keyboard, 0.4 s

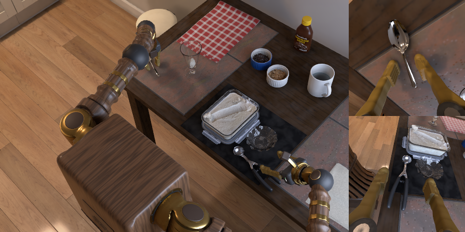R 210 1373 791, -54 54 64, 77 1 64, 66. L -230 1501 1385, -1 100 -1, 89 1 45, 30. Camera 2277, -7 80 59, 100 9 0

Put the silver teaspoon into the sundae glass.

L> x30
